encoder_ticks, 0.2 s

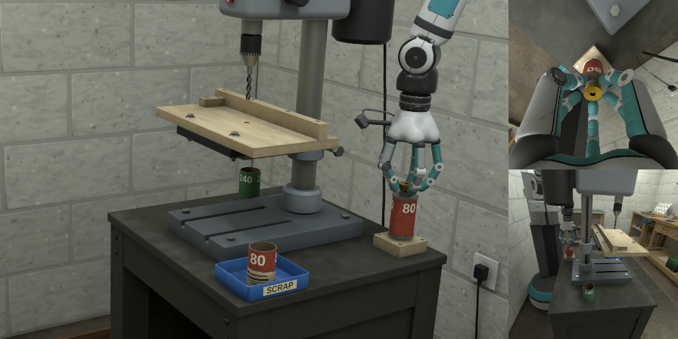R joints -16 34 126 0 20 130, 451 110 137, -1 0 -100, -41 -91 1, 40, tips 0 -28 146, 26 -8 146, 16 22 146, -16 22 146, -27 -9 146. Torso joints 780. Camera -208 1484 575, 58 -77 -28, -79 -61 5
1870,2439,3477,2049,2281,3522,40,0,-28,146,26,-8,146,16,22,146,-16,22,146,-27,-9,146,780

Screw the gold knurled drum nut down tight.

1871,2440,3476,2056,2283,3212,40,0,-28,146,27,-8,147,16,23,146,-16,22,146,-27,-9,146,780
